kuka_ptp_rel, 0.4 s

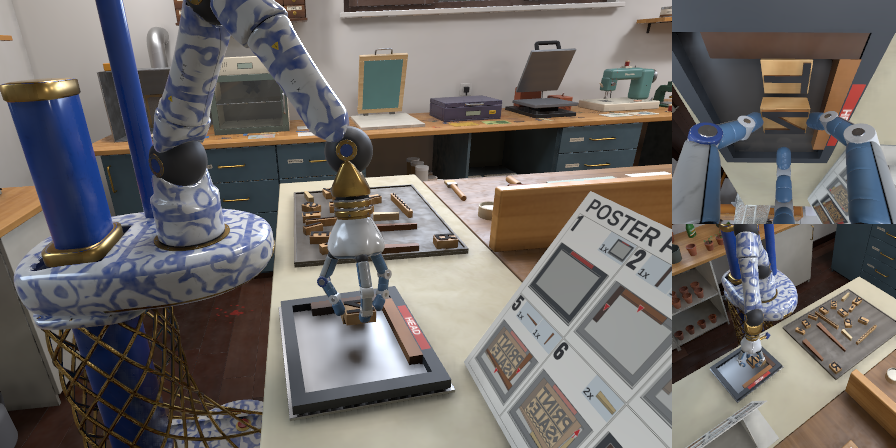R joints 42 25 6 118 -29 30 13, 383 -305 61, 1 -26 -97, 90 -41 12, 50, tips 0 -35 147, 31 19 147, -25 14 145. Torso joints 572. Base. Camera 298 -879 452, 8 92 -39, 99 -11 -4

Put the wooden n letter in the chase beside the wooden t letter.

PTP_REL {A1 -1.83, A2 2.57, A3 -1.89, A4 0.71, A5 -1.91, A6 -3.16, A7 2.63}
GRIP(35.3)
